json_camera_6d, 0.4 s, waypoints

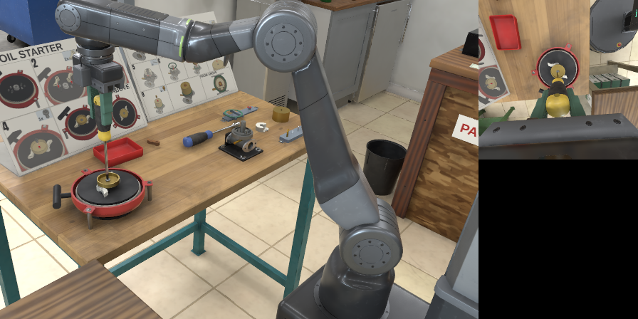R -288 -92 982, -8 86 50, 72 40 -56, 31. Base. Camera 669, 8 -86 -50
{"arm": {"position": [-0.288, -0.092, 0.982], "rotation": [0.685, -0.319, 0.655, 0.725, 0.396, -0.564], "gripper": 0.031}, "base": [0.000, 0.000, 0.000]}

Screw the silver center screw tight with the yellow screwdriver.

{"arm": {"position": [-0.283, -0.091, 0.981], "rotation": [-0.178, -0.507, 0.843, 0.981, -0.025, 0.192], "gripper": 0.022}, "base": [0.000, 0.000, 0.000]}
